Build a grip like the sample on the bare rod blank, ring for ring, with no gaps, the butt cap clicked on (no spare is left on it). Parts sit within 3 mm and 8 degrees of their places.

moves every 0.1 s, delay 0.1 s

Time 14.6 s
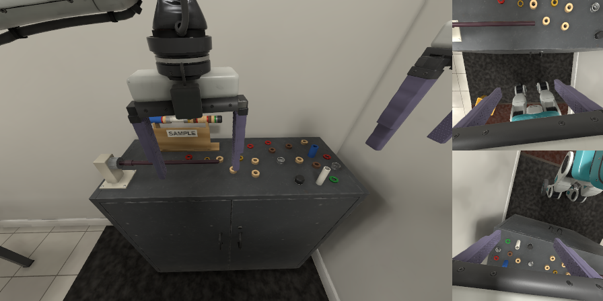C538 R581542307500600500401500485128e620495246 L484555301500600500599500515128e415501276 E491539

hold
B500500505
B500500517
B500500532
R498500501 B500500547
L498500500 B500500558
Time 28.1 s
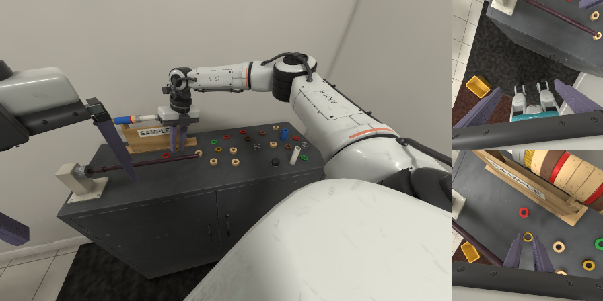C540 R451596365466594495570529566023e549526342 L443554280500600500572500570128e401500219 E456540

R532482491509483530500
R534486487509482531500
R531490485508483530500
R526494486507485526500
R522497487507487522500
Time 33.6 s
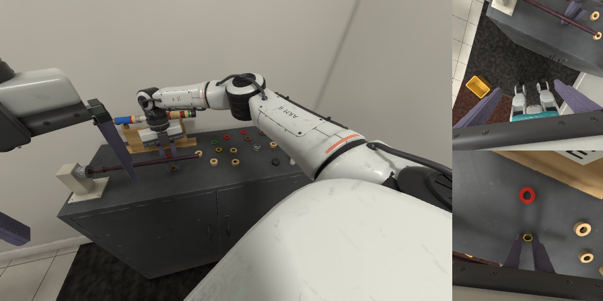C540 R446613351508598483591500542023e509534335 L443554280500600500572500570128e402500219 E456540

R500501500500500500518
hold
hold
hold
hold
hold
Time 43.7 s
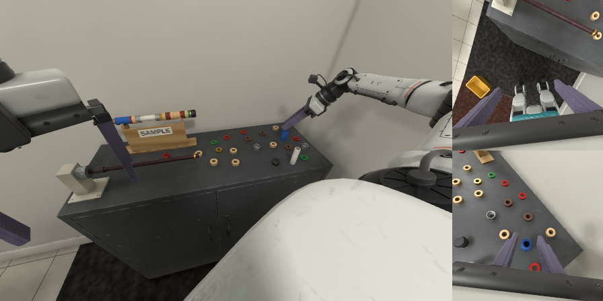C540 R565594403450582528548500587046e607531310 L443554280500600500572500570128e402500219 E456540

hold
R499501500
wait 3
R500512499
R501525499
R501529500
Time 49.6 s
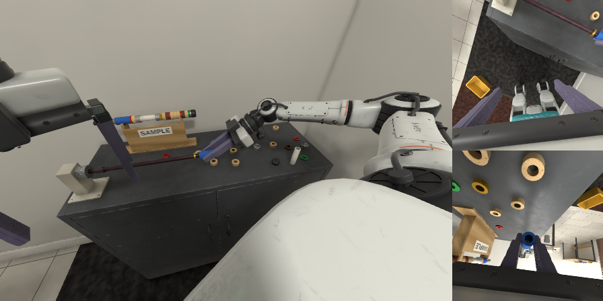C540 R476594351420558482522501402028e593542325 L443554280500600500572500570128e402500219 E456540

R479500495
R476501494
R476501494
R477501494e484507510
R479501495e485505509
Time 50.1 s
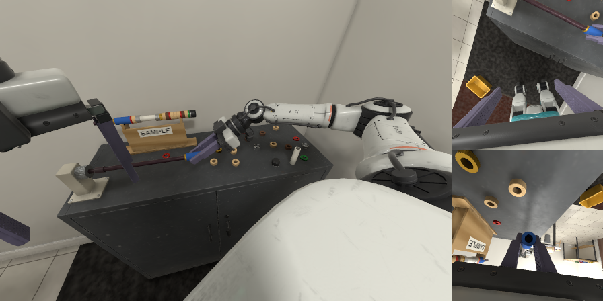C540 R464594348420557482522501402028e586547330 L443554280500600500572500570128e402500219 E456540

R487501497
R495501498
hold
hold
R501501500499499500518
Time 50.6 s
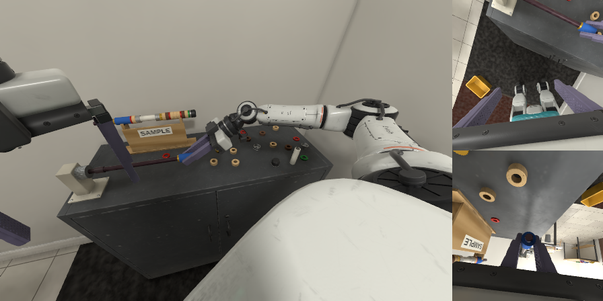C540 R460594347420557482522501402028e584548331 L443554280500600500572500570128e402500219 E456540

hold
hold
hold
hold
hold
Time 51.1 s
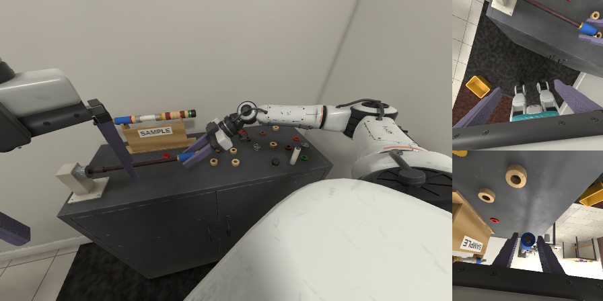C540 R460595347420557481523500403046e583548331 L443554280500600500572500570128e402500219 E456540

R500497501
R506487502501500499500
R514475504503499497500
R523465509507495492503
R530462516512491485500
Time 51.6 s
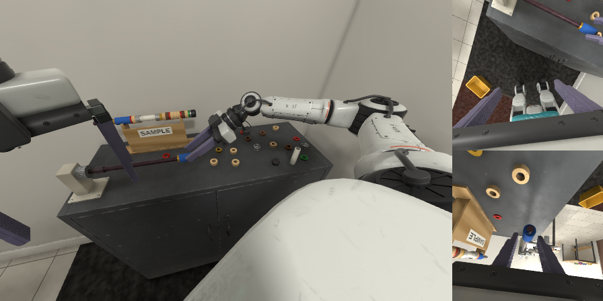C540 R466585349424563482526504404046e586544330 L443554280500600500572500570128e401500219 E456540

R534471527517488479500
R536485536520485475500
R533501542522484473500
R529514544523484473500
R526524546523485473500
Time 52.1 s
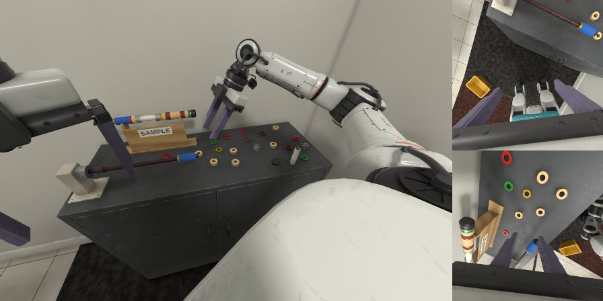C540 R484580368463593497556519420049e572542338 L443554280500600500572500570128e402500219 E456540

R524530548523485472500e472495510
R521534549523484472500e473499508
R519536550523484473500e476505506
R517538550523484473500
R514535549523485474500
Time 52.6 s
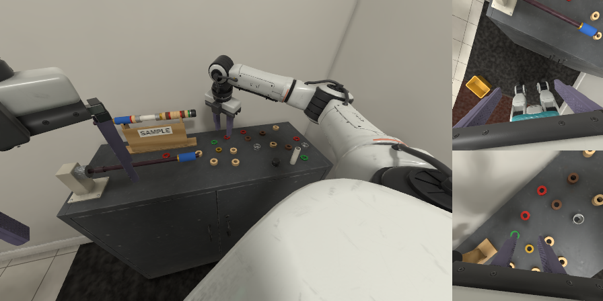C540 R496598395508594533585511448049e558542342 L443554280500600500572500570128e402500219 E456540

R508525539518488480500
R504514528512491486500
R502506515507495493500
hold
hold
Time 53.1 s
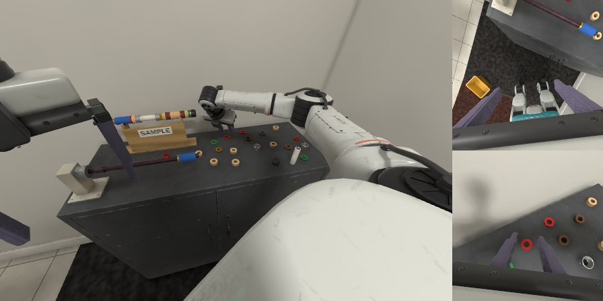C540 R499605408522582553592500461049e552546342 L443554280500600500572500570128e402500219 E456540

hold
R500501500
R500502500
hold
hold
hold
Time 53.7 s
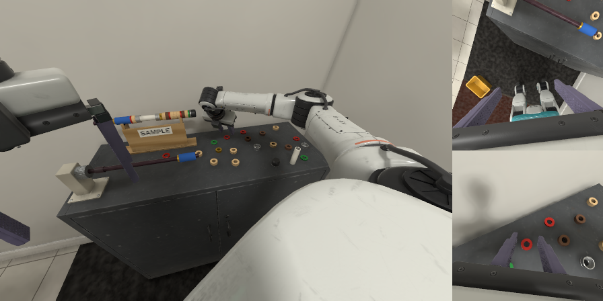C540 R499605408522582553592500461049e552546342 L443554280500600500572500570128e402500219 E456540

R500509500
R500517500
R500516500
R500510500500500500460
R500505500500500500460
